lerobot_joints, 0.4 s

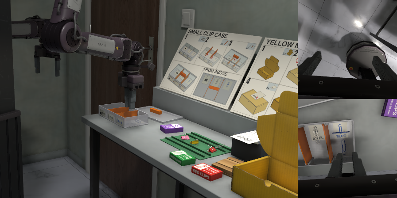R joints -22 0 4 105 -7 -82 29, 330 -238 883, 0 0 -100, -42 -91 0, 20. L joints -3 -1 9 96 -1 -93 -8, 431 280 932, 0 0 -100, 0 -100 0, 110. Torso joints 945. Base. Camera -912 -1031 1274, 84 48 -24, 50 -86 4
{"right_j1.pos": -22.4, "right_j2.pos": -0.4, "right_j3.pos": 3.8, "right_j4.pos": 104.6, "right_j5.pos": -7.3, "right_j6.pos": -81.9, "right_j7.pos": 28.7, "right_grip.pos": 18, "left_j1.pos": -3.2, "left_j2.pos": -0.5, "left_j3.pos": 8.7, "left_j4.pos": 95.8, "left_j5.pos": -0.7, "left_j6.pos": -92.6, "left_j7.pos": -8.0, "left_grip.pos": 100, "t1.pos": 945.4, "forward.pos": 0.0, "left.pos": 0.0, "turn_left.pos": 0.0}

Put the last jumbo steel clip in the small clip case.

{"right_j1.pos": -18.6, "right_j2.pos": -5.8, "right_j3.pos": 23.0, "right_j4.pos": 101.9, "right_j5.pos": -14.9, "right_j6.pos": -82.4, "right_j7.pos": 16.4, "right_grip.pos": 23, "left_j1.pos": -3.2, "left_j2.pos": -0.5, "left_j3.pos": 8.7, "left_j4.pos": 95.8, "left_j5.pos": -0.7, "left_j6.pos": -92.6, "left_j7.pos": -8.0, "left_grip.pos": 100, "t1.pos": 945.4, "forward.pos": -0.1, "left.pos": -0.1, "turn_left.pos": 0.0}
